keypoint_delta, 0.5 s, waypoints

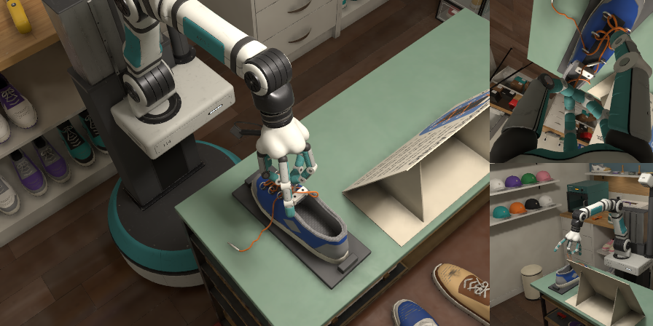R 20 915 600, 14 94 -32, 96 -6 27, 0, tips 0 -6 135, 89 -29 145, 4 4 136, -7 4 134, -89 -29 145. Base. Camera 1114, -7 81 58, 100 8 0

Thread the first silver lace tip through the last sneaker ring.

Rt500511490i500500500m492491492r508494493l500500500 B500500500
